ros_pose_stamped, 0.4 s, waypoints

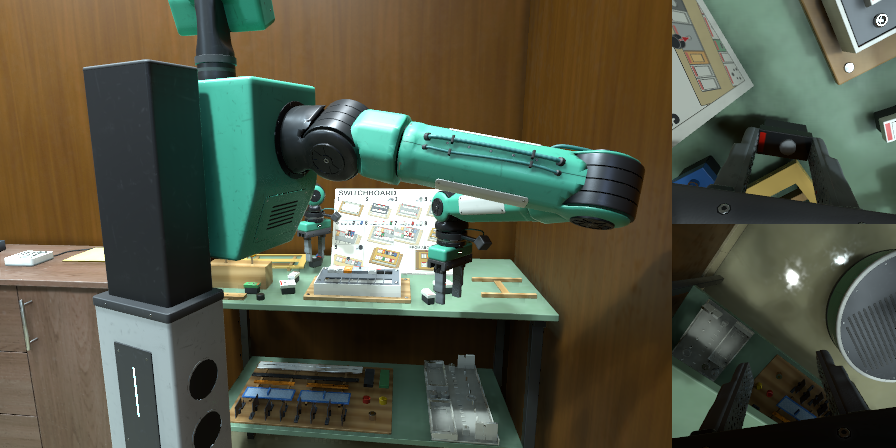R 374 -370 89, -1 1 -100, -94 33 1, 56. L 637 143 58, 0 0 -100, -95 32 0, 44. Base. Camera -627 -611 459, 87 46 -20, 47 -88 -2
right_pose: {position: {x: 0.3741, y: -0.3699, z: 0.0892}, orientation: {x: 0.577, y: -0.817, z: -0.005, w: 0.001}}
right_gripper: {position: 0.0559}
left_pose: {position: {x: 0.6374, y: 0.1432, z: 0.0583}, orientation: {x: -0.584, y: 0.812, z: 0.003, w: 0.000}}
left_gripper: {position: 0.0439}
base: {forward: 0.0000, left: 0.0000, turn_left: 0.000}

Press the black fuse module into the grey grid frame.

right_pose: {position: {x: 0.3739, y: -0.3700, z: 0.0893}, orientation: {x: 0.577, y: -0.817, z: -0.004, w: 0.001}}
left_pose: {position: {x: 0.6279, y: 0.0763, z: 0.1108}, orientation: {x: -0.656, y: 0.755, z: 0.001, w: 0.000}}
left_gripper: {position: 0.0279}
